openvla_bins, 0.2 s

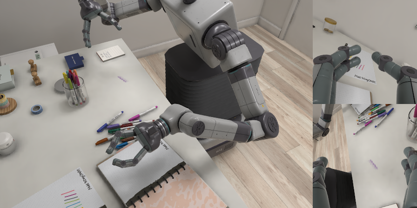R -221 -283 1069, 44 90 -2, -89 44 13, 126, tips 0 -75 146, 12 74 147, -12 74 147. L -119 150 738, -81 45 -37, -55 -81 21, 18, tips 0 20 144, 12 -15 145, -12 -15 145. Camera 1530, 0 -69 -72

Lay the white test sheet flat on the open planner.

128 128 128 128 128 128 255 128 128 128 128 128 128 128 128 128 106 134 127 135 150 112 25 128 129 130 128 124 129 128 124 129
